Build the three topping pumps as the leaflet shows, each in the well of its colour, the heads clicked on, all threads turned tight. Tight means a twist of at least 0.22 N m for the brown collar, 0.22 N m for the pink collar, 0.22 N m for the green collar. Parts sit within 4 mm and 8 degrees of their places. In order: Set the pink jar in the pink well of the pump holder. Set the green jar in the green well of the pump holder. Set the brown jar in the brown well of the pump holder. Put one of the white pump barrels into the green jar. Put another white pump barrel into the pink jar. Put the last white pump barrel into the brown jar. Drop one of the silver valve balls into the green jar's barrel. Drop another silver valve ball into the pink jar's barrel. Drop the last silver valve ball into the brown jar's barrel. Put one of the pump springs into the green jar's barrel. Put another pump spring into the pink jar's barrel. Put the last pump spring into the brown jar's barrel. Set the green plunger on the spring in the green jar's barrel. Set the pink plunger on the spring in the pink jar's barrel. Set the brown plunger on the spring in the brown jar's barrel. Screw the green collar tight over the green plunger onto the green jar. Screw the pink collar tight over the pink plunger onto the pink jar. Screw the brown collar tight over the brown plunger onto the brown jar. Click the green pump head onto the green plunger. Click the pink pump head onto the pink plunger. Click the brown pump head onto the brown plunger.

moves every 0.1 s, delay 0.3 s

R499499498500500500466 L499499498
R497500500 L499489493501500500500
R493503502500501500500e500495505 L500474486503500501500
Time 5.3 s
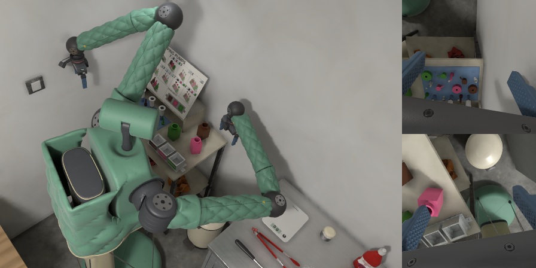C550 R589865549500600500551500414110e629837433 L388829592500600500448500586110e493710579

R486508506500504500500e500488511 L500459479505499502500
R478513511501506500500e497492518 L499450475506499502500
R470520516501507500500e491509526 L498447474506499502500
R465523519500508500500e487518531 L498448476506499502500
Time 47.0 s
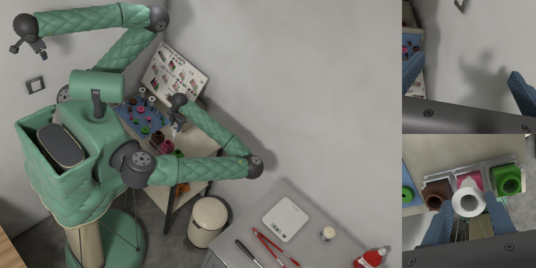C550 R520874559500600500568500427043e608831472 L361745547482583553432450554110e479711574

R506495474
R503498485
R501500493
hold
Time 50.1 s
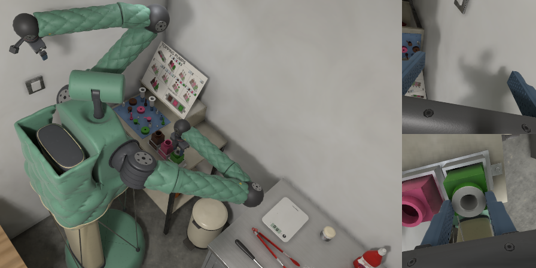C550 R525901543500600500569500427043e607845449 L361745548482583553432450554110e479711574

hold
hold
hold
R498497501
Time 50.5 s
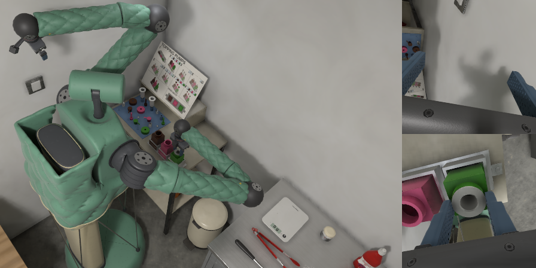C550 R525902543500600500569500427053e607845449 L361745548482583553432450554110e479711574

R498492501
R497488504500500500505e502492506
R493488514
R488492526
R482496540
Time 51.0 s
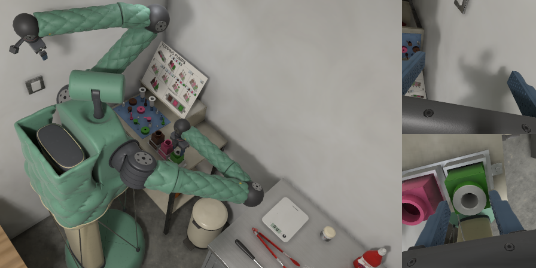C550 R525899544500600500569500427058e608844450 L361745547482583553432450554110e479711574

R478498548
R476498552
R477498552
R477498552
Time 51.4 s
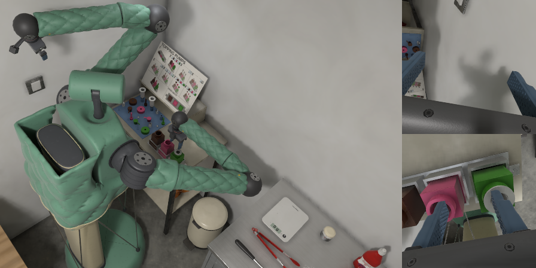C550 R518897558500600500568500427058e605845469 L361745548482583553432450554110e479711574

R476498553
R476498553
R476498552
R476498553
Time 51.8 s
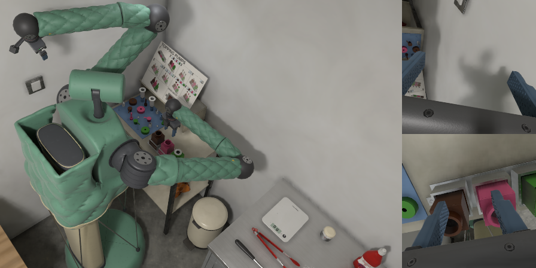C550 R510897577500600499568500427058e600847488 L361746548482583553432450554110e479711574

R476498553
R477498553
R477498552
R477498551
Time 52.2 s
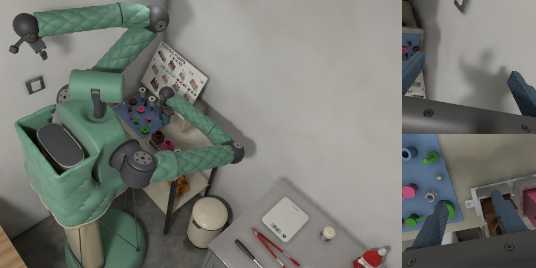C550 R499897602500600499568500427058e588847515 L361746548482583553432450554110e479711574

R477498552
R478498551
R479498549
R482498542e469501531
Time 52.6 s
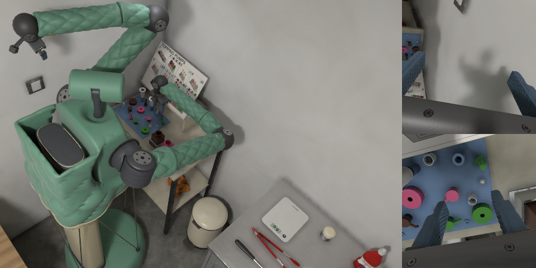C550 R489897624500600499569499427058e575846533 L361746548482583553432450554110e479711574

R487498532
R492498521
R495498513
hold
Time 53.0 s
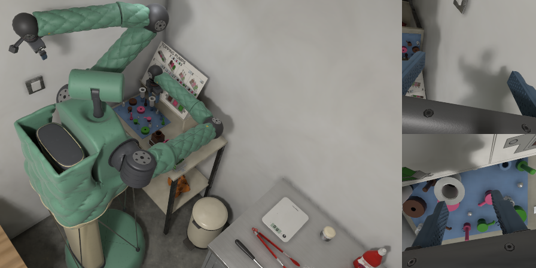C550 R480897642500600499568499427058e562845546 L360746548482583553432450554110e479711574

hold
hold
hold
hold
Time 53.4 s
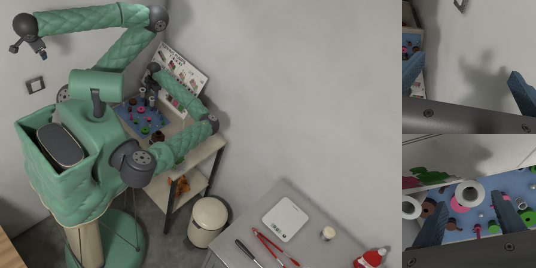C550 R479897645500600499568500427058e559844549 L361746548482583553432450554110e479711573

R501498498
hold
hold
hold
R500502498
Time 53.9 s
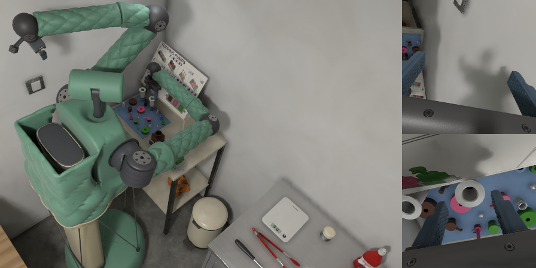C550 R479897645500600500569500427058e559844548 L360746548482583553432450554110e479711574

R500506498
R500511498
R500513498
R499510498
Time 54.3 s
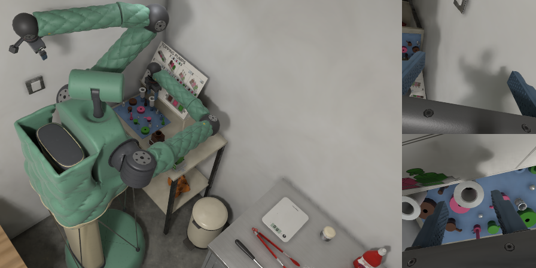C550 R479898645500600500569500427058e559845548 L361746548482583553432450554110e479711574

R500506499
R500502499
hold
hold
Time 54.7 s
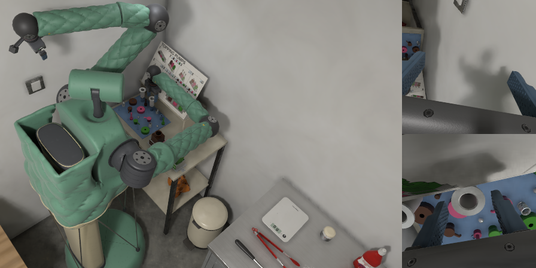C550 R479903645500600500569500427058e559847548 L361746548482583553432450554110e479711574

R500498499500500500482
hold
hold
hold
R500495498
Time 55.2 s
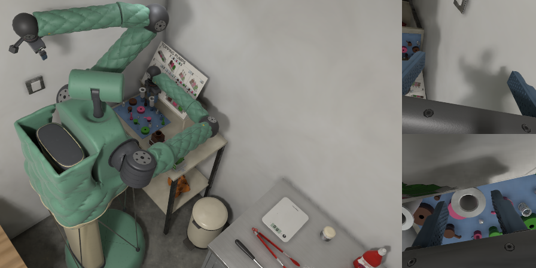C550 R479903645500600500569500427054e559847548 L361746548482583553432450554110e479711574

R500489498501500500495
R500478498
R500466498
R501459493e505485501
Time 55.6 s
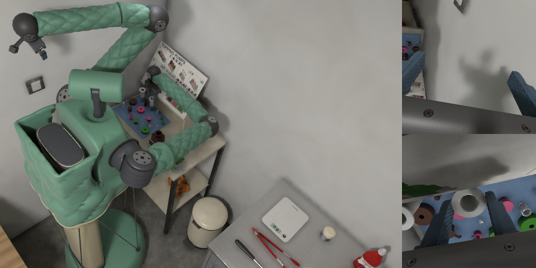C550 R479902645500600500569500427043e559846548 L361746548482583553432450554110e479711574

R504457485e510486496
R509465472
R513473459
R516483450
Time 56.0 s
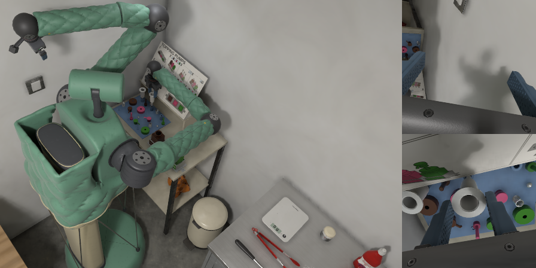C550 R480891644500600500568501427043e561841548 L361746548482583553432450554110e479711573

R517489445499500500500
R517493445
R517494445e529506461
R517494444e528506459
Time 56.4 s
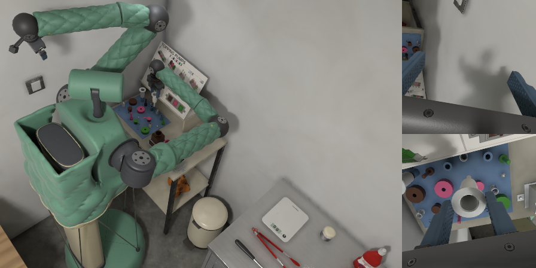C550 R486879627500600501569501427043e575837536 L361746548482583553432450554110e479711573

R517494444e527503458
R517493445e527501456
R518493444e525502454
R518493445
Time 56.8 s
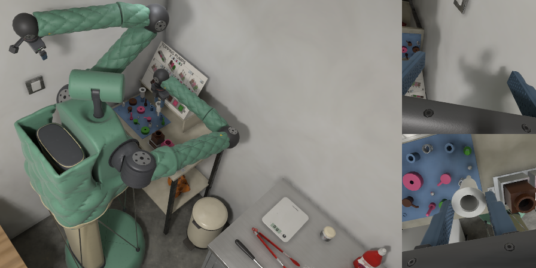C550 R493877605500600501569501427043e587838520 L361746548482583553432450554110e479711574

R517494445
R515494448
R515494449
R513495457
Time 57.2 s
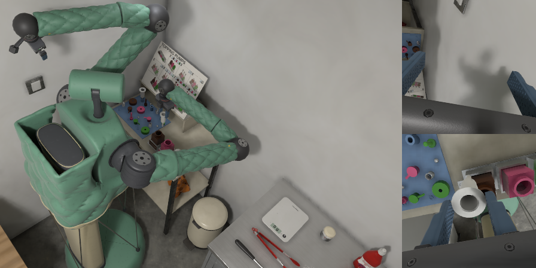C550 R501874585500600501569500427043e595838506 L361746548482583553432450554110e479711574

R509496467
R505498478
R503500488
R500501495
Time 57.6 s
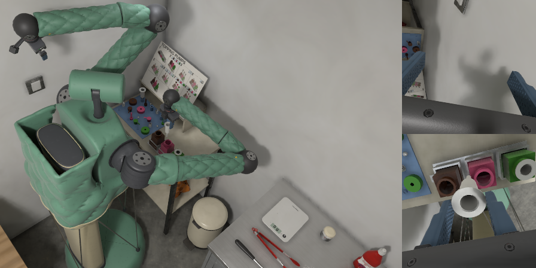C550 R508872563500600500569501427043e604837484 L361745547482583553432450554110e479711574

hold
hold
hold
hold
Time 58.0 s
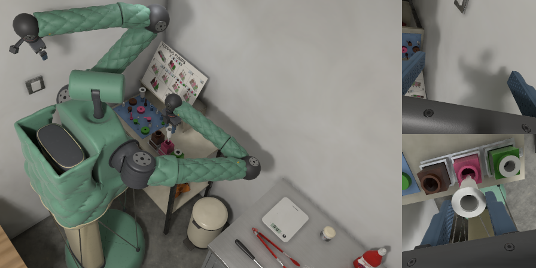C550 R510872558500600500569500427043e605837481 L361745548482583553432450554110e479711574

hold
R498499501
hold
hold
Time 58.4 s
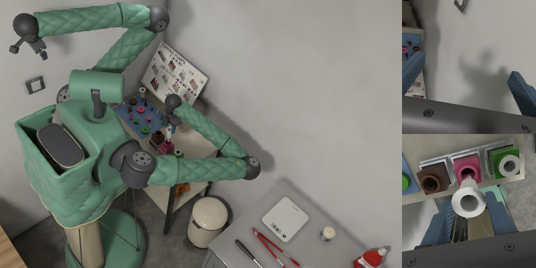C550 R510872558500600500569500427043e605837480 L361745547482583553432450554110e479711574

hold
hold
R498505500
R498513500
R498524500
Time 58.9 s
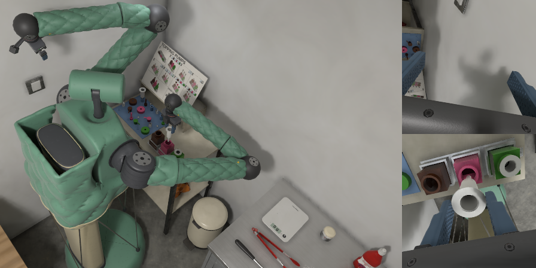C550 R510872559500600500569500427043e605837481 L361745548482583553432450554110e479711574

R498531500
R498533500
R499531500
R498529500
